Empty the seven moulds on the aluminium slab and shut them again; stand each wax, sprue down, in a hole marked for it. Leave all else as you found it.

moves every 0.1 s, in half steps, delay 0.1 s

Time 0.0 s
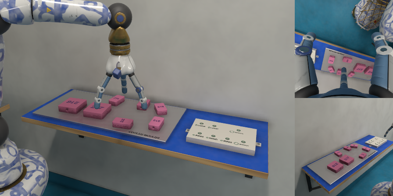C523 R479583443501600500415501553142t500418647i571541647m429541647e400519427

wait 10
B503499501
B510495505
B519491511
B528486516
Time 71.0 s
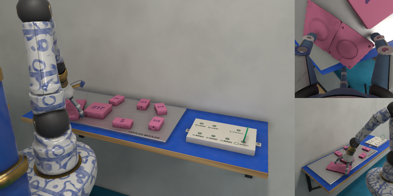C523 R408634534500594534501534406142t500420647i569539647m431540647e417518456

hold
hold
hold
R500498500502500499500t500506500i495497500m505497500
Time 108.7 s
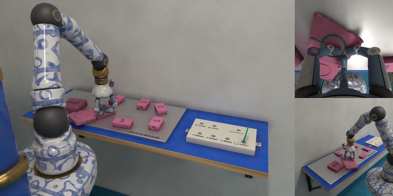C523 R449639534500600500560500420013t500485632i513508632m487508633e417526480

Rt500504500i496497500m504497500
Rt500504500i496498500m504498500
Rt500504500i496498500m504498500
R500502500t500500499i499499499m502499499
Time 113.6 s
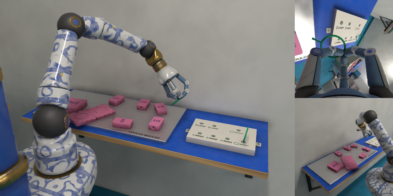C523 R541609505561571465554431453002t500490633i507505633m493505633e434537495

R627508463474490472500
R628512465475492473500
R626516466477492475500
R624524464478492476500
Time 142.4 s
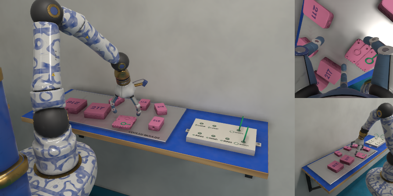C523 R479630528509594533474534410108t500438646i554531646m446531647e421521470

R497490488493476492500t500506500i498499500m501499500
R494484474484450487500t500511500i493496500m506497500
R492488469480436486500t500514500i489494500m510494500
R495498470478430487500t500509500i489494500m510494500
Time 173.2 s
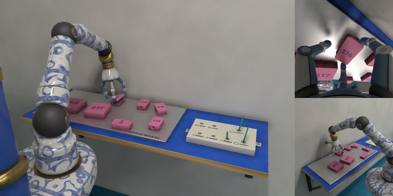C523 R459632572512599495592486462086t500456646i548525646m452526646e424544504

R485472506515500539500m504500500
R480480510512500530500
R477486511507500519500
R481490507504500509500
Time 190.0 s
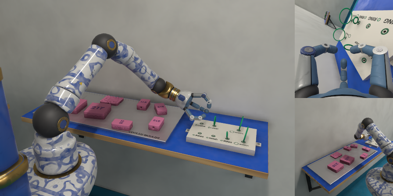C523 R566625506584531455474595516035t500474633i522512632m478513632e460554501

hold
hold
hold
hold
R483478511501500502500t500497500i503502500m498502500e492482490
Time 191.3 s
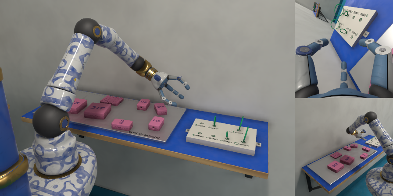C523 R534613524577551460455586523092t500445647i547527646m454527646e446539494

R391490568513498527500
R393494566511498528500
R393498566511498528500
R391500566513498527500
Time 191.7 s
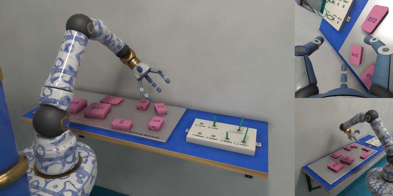C523 R511611539566567467439574529111t500437647i555532647m445532646e440536492

R393502566513496527500
R393504566513496527500
R393508566513498527500
R393514566512498525500
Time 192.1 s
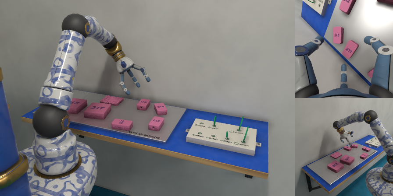C523 R490611551554580475427560532111t500436647i555532647m445532646e437536494

R394518565511496523500
R396524564511496523500
R405532559510498520500
R426542546508498514500
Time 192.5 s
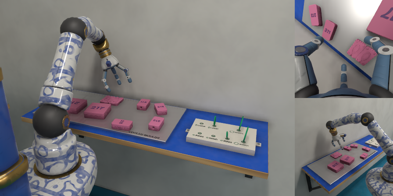C523 R466615566540590483417543534111t500436647i555532647m445532646e433540499

R450546530
R474530515
hold
hold
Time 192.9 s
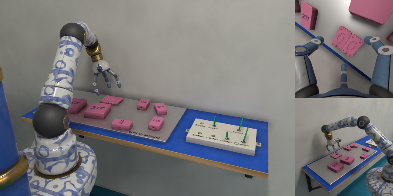C523 R451624574533594487413535535111t500436647i555532647m445532646e431545504

hold
R502524499
R502548499
R502552499
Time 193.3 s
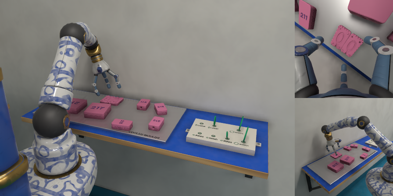C523 R451626575532594487413535535111t500436647i555532647m445532646e431546505

R499542498
R499530498
R500518500
R500508500
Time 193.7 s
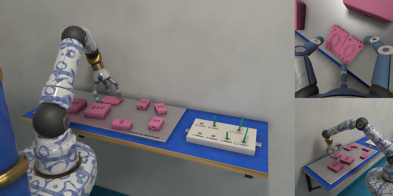C523 R451635574532594487413535535111t500436647i555532647m445532646e431548507

hold
hold
hold
Rt500508500i495497500m505498500
R500500500
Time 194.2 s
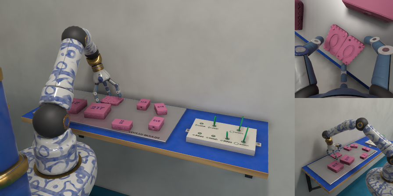C523 R451636574532594488413535535111t500437647i555532647m445531646e431548507

Rm505498500
Rt500501500i495497500m505497500
hold
hold
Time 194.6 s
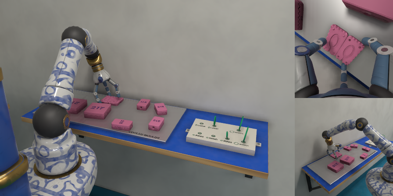C523 R451636574532594487413535535099t500444647i550529646m450529646e431549507

Rt500502500i500501500m501500500
Rt500499500i497498500m504498500
R500494500t500499500i496498500
R500488500t500500501i495498500m505498500
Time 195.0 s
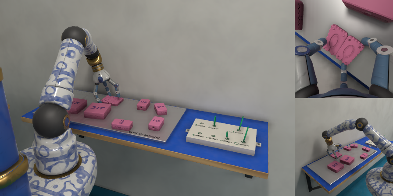C523 R451636574532594487413535535096t500444647i549528646m452528646e431549507

R502484499t500501500
R504480499
R507476497i496498500
R511472496
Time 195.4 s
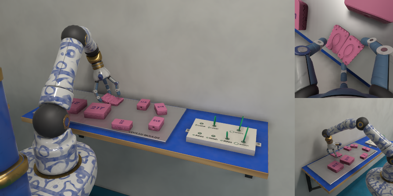C523 R452632574532594487413535535095t500444647i549527646m452527646e431547506

R517474493
R520476492
R524480491
R526486490
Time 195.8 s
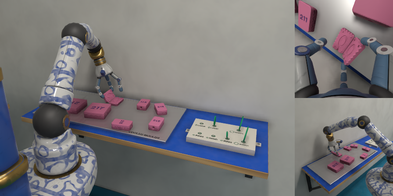C523 R456627573532594487413535535095t500444647i549527646m452527646e433545504

R528490489
R530494488
R529502486
R529508486
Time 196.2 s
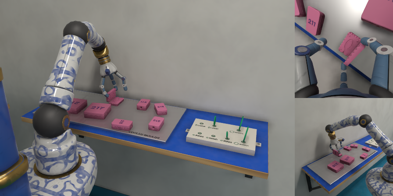C523 R462626570532594487413535535095t500444647i549527646m452527646e435543502

R528512489
R524516491
R522522489
R517524493
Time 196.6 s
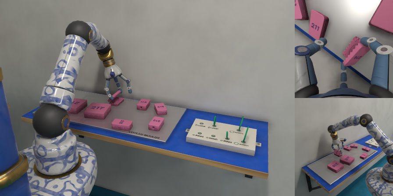C523 R468629568532594487413535535095t500444647i549526646m452527646e437543501

R511522496
R507520497t500501500i498501500m501501500
R503518497
R501514497i497502501m501501501
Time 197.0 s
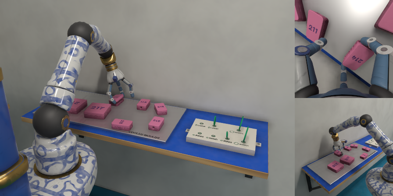C523 R470634567532594487413535535095t500445647i549526646m452527646e439544501

R500508500
hold
Ri497500500m503500500
Ri496500500
Rt500496500i501502500m499502500
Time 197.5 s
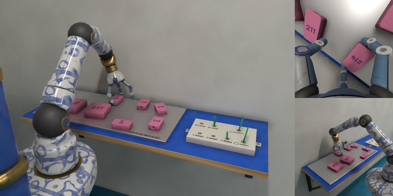C523 R470635567532594487413535535095t500445647i548528647m451528647e439544502

R502496499t500492500i505505500m496505500
R502490499t500493500i506505500m495505500
R500466500
R500444500i502500500m498500500
R500456500
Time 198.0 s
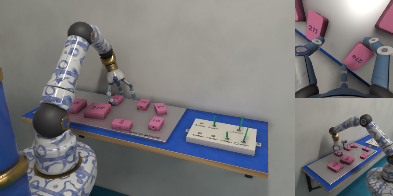C523 R470632567532594487413535535108t500438647i553533647m447532647e439543501

hold
hold
hold
R517484493501498502500t500498500i501500500m499500500
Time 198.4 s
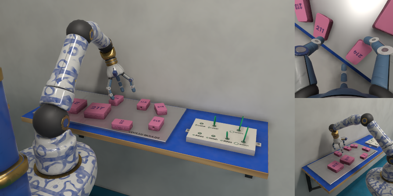C523 R470626567532594487413535535109t500438647i554532647m446532647e438542499

R537468485501498504500
R561466476502496506500
R579472471503494507500
R588484468503494507500
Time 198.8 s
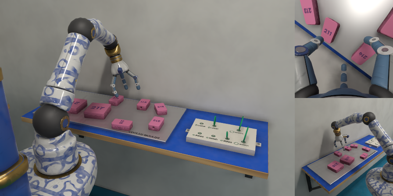C523 R478621564530595489412532534111t500436647i555532647m445532647e442539496

R588492466503494507500
R573504472502496506500
R554514479501496504500
R528512489
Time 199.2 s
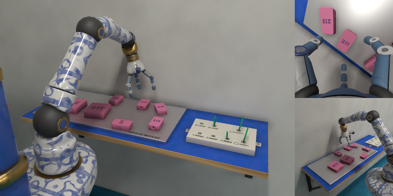C523 R495620558525596492409527531111t500436647i555532647m445532647e450538491

R509504496
hold
hold
R500524500500502500500
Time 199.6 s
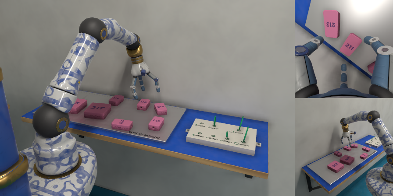C523 R499621556525597492408526529111t500436647i555532647m445532647e452539490

R501548502
R501552502
R498542501
R497528499
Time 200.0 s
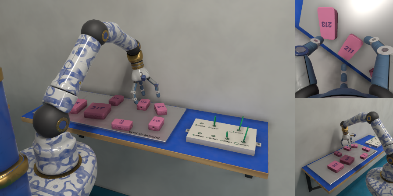C523 R499629557525597492408526530111t500436647i555532647m445532647e453541492

R500518500
R500508500
hold
hold
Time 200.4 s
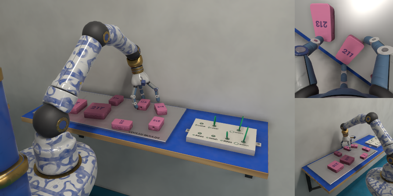C523 R499634557525597492408526530111t500436647i555532647m445532647e454542493

hold
Rt500504500i499499500m502499500
R500498500499500498500t500510500i494496500m506496500
Rt500512500i491495500m510494500
R500500500500500500500t500506500i497498500m503499500
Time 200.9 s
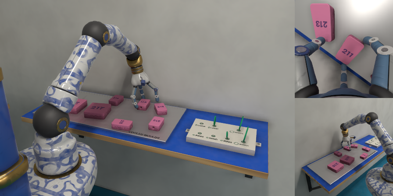C523 R499634557525596492408527530102t500442647i552530647m449529647e454542493

Rt500502500i494496500m507496500
Rt500509500i483490499m517490499
Rt500519498i471483495m529483495
Rt500520497i469484494m531484494
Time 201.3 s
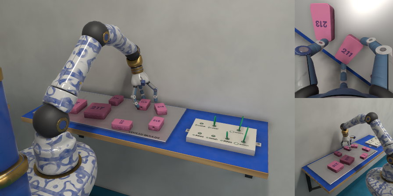C523 R499634557525596492408527530087t500451647i548524647m453524647e454542493

Rt500493500i497503500m502503500
R497498499i497508500m502509500
R489498500i496509499m502510499
R479498502t500495500
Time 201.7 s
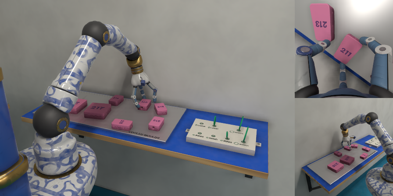C523 R499634556525596492408527530086t500453646i548523647m452522647e454542493

R471498503i494502499m505504499
R469500504i494501500m506502500
R471500503i493500500m507501500
R477500501501500504500i493499500m508499500
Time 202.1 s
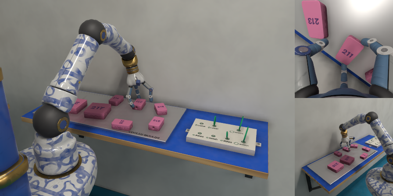C523 R493634557525596492408527530093t500448647i548529646m451529646e451541493

R489502500505500517500i492498500
R502506499511500532500i491497500m509498500
R507508497513500540500m510497500
R507506497513500538500i490496500m510497500
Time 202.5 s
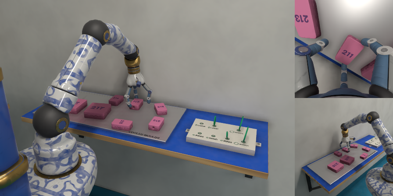C523 R491635557510599497406511531093t500448646i548528646m452529646e454541491

R506504498509500524500m511497500
Ri489497500m512496500
R500500500i488497500
Ri488496500m513496500
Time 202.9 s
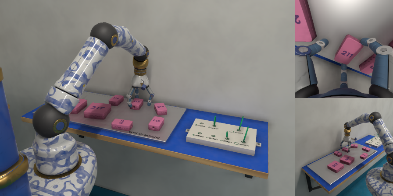C523 R491636557496600502405495531092t500448646i548527646m452528646e462543488

Ri487497500
Rt500505500i497500500m503500500
Rt500511496i499500500m501500500
Rt500512494
Rt500511491i499500500m501500500
